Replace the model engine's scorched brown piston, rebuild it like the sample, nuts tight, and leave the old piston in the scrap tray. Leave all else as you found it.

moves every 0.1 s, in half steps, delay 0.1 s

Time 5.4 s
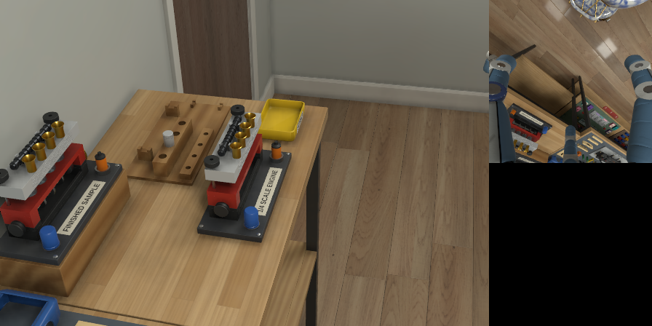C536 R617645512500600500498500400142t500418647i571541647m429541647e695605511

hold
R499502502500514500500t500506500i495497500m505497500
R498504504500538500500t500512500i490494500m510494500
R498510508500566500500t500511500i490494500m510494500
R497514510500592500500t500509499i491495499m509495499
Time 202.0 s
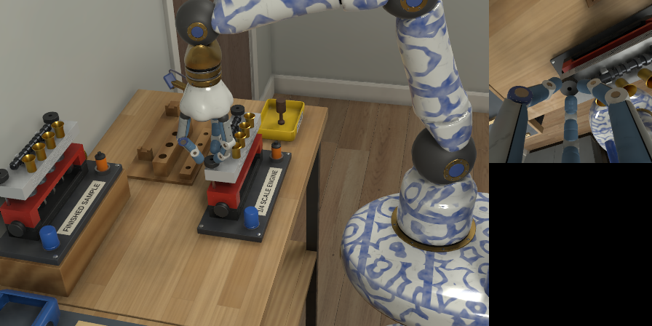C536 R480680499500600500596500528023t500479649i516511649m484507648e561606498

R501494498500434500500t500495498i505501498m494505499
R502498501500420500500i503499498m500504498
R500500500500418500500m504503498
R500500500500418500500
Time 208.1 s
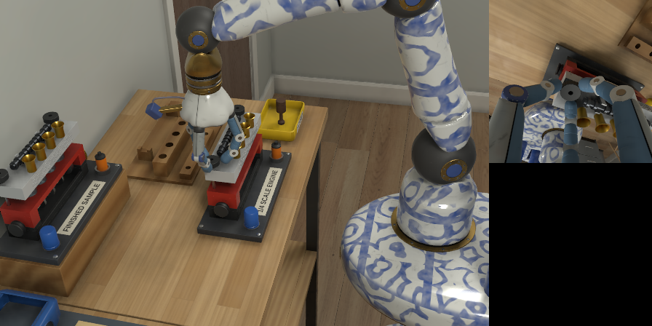C536 R480684499500600500535500594028t500479646i519510647m480512646e560606499

R500500500500516500500t500505498i490495496m508495497
R500500500500528500500t500509495i485491493m514492494
R500500500500532500500t500511493i483490491m516491492
R502498501500534500500t500513493i481490490m515491492
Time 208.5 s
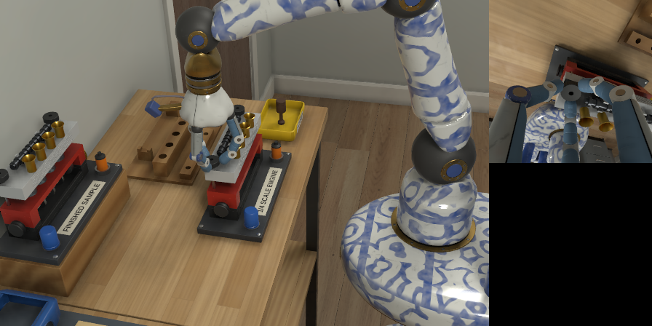C536 R480684499500600500545500589023t500481646i518509646m483510645e560606499

R499498502500536500500t500515492i477490487m517489490
R499498502500536500500t500517491i473490485m518487488
R502498501500534500500t500519490i471490483m520485486
R502498501500534500500t500520489i470491481m521483484
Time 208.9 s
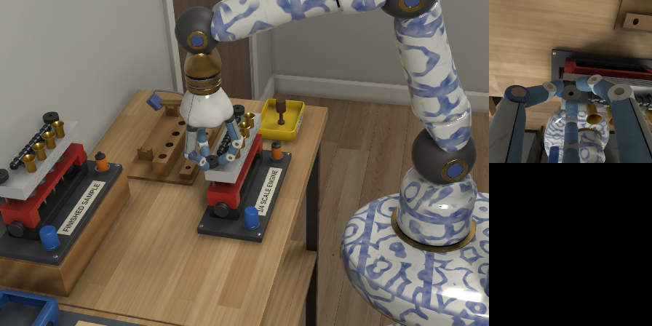C536 R480684499500600500566500575022t500482645i518505646m485511645e560607499

R502498501500536500500i469493482
R502498501500534500500m520482485
R502498501500520500500
hold
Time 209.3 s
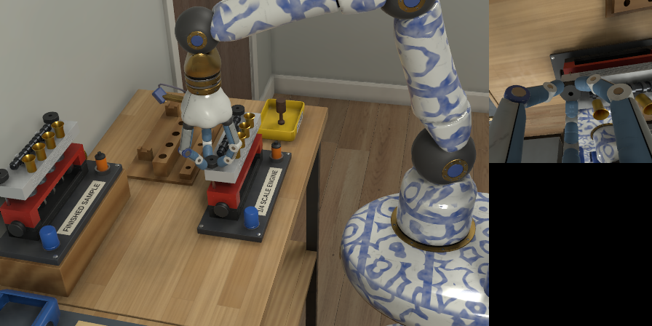C536 R480684499500600500583500556021t500482645i518504645m485511644e560607498

R502498501500502500500i469494482m520481484
hold
hold
Rt500515493i476492487m517487489
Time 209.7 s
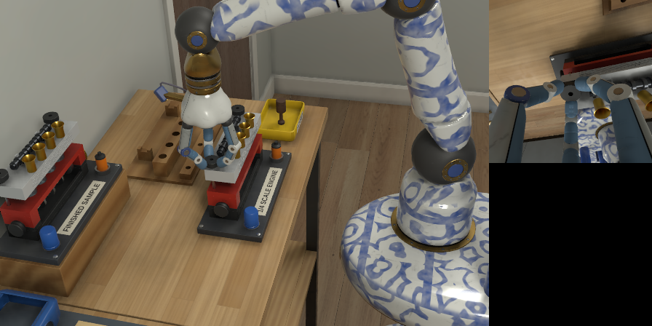C536 R480684499500600500585500553021t500482645i518505645m484510645e560607498

R503498499500492500500t500505498i491499497m506495497
R503498499500464500500t500499500i500501500m499500500
R500498500500432500500t500499500i501501500m499500500
R500498500500418500500t500499500m499501500
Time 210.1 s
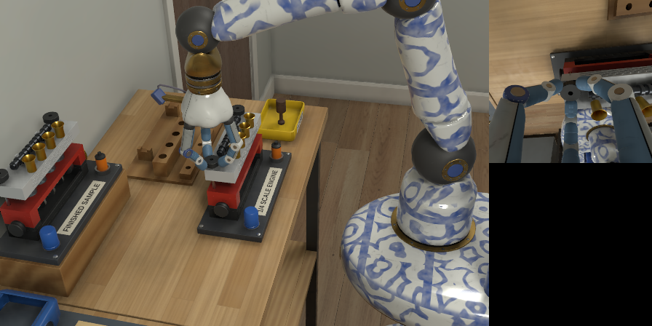C536 R480684499500600500573500568025t500480646i519506646m483511645e560606499

R500500500500420500500t500499499i502500499m499502499
R502500501500450500500
Rt500501501i499504501m499500502
R500500500500498500500i499505501
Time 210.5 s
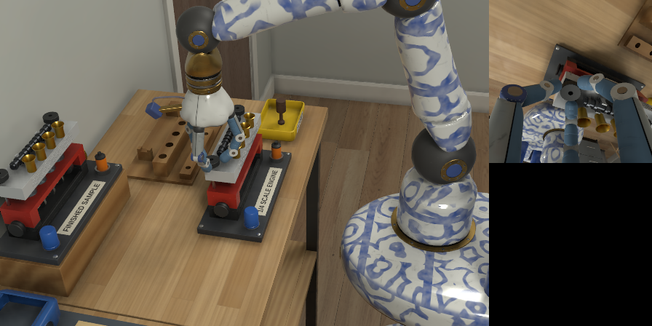C536 R480683499500600500535500593028t500478645i521507646m481512644e560606499

Rt500503501m501498502
Rt500498500i500502500m503497500
R500498500500504500500t500501500i499500500m502498500
R500498500500514500500t500510496i489493495m510494495
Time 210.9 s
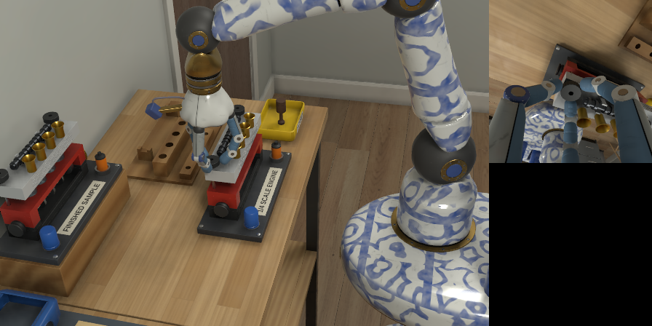C536 R480684499500600500536500593028t500479647i520512647m482510647e560606499

R500500500500526500500t500517492i480488489m519489489
R500500500500534500500t500514493i483490491m517490490
R500498500500534500500t500515493i481490490m518489489
R499498502500534500500i481491490m517488489
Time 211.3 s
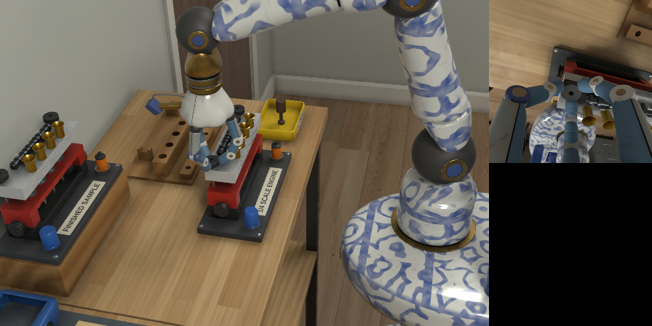C536 R480684499500600500553500585022t500482646i518508645m485511646e560606499

R499498502500536500500t500517491i477491487m519485487
R499498502500536500500t500519490i474491485m520482485
R499498502500536500500t500521488i471490482m522480482
R501498503500534500500
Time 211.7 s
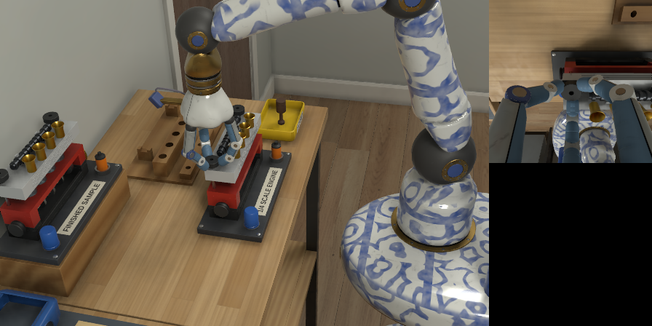C536 R480684499500600500573500568021t500482646i519507645m486512645e560607499

R501498503500532500500i471491483m521480483
R501498503500522500500
hold
Ri470492483m520479483
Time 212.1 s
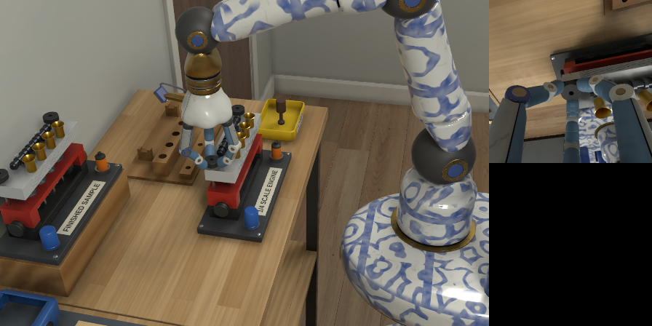C536 R480684499500600500584500554021t500482645i518507645m487511645e560606498

hold
Rt500516492i478491488m517486488
Rt500506498i492497497m507495497
R502498501500500500500t500499500i501499500m501501500
Ri502500500m500501500
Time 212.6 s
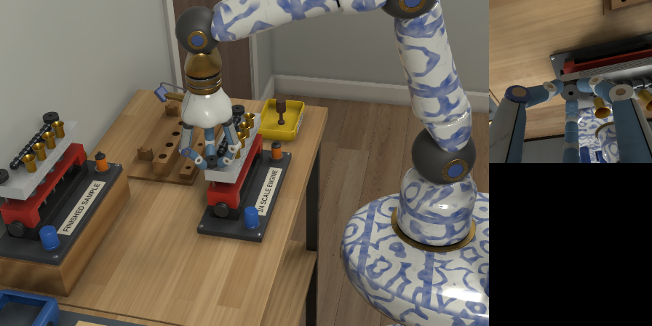C536 R480684499500600500584500554022t500481646i518508646m485511646e560606498

R499496502t500499499m499502499
R499480502t500499499i502501499m499502499
R500464500
R503460499500492500500t500492501i506505501m492503501
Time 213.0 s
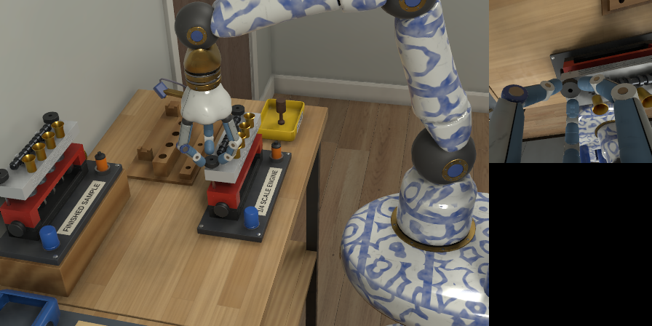C536 R480681499500600500584500554027t500479645i521508645m484513645e560606499

R503462499500478500500t500486501i511509501m487505501
R510448503500452500500t500482501i514511501m483507501
R522434505500430500500t500482501i516512501m482508501
R544430512500414500500t500482500i516511500m482509500
